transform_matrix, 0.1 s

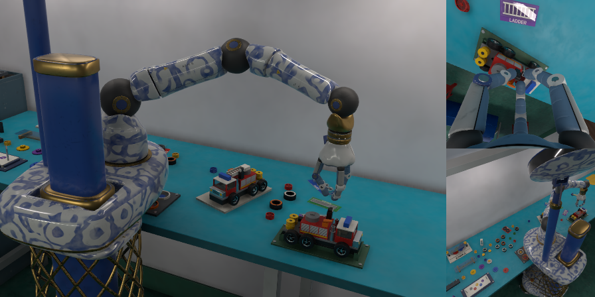R 119 -590 144, 1 -1 -100, -9 -100 0, 16, tips 0 -17 146, 13 8 146, -13 8 146. Base. Camera -1097 -694 757, 87 30 -39, 33 -94 2
matrix: 0.996 -0.091 0.005 0.119 -0.091 -0.996 -0.005 -0.590 0.006 0.005 -1.000 0.144; gripper: 0.016; thumb: 0.000 -0.017 0.146; index: 0.013 0.008 0.146; middle: -0.013 0.008 0.146
base: 0.000 0.000 0.000

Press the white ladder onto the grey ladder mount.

matrix: 1.000 -0.022 0.001 0.161 -0.022 -1.000 0.004 -0.539 0.001 -0.004 -1.000 0.144; gripper: 0.036; thumb: 0.000 -0.026 0.147; index: 0.023 0.013 0.146; middle: -0.023 0.013 0.147
